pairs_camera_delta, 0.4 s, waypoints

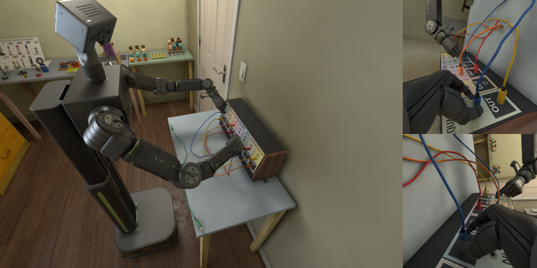R 208 71 1037, 55 41 73, -39 -65 66, 11, tips 18 22 104, 13 53 105, 6 38 54, -9 36 48, -18 35 43. L 146 -150 1191, 57 53 62, -19 -66 73, 10, tips 18 -23 104, 13 -54 105, 6 -38 54, -9 -36 48, -18 -35 43. Base. Camera 851, 1 -73 -68

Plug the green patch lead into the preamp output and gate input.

R: position x=-53 y=-22 z=-93 rotation rx=+7.0 ry=+10.0 rz=+2.7 grip=+4 thumb thumb_x=-5 thumb_y=-1 thumb_z=+0 index index_x=+0 index_y=+5 index_z=+0 middle middle_x=+0 middle_y=-1 middle_z=+8 ring ring_x=+0 ring_y=-1 ring_z=+6 little little_x=+0 little_y=-2 little_z=+5 | L: position x=-97 y=-13 z=-29 rotation rx=+0.9 ry=-3.5 rz=-3.8 grip=+4 thumb thumb_x=-5 thumb_y=+3 thumb_z=+1 index index_x=-1 index_y=-3 index_z=+0 middle middle_x=+0 middle_y=+1 middle_z=+8 ring ring_x=+1 ring_y=+3 ring_z=+6 little little_x=+0 little_y=+1 little_z=+4 | base forward=-1 left=+0 turn_left=+0.0
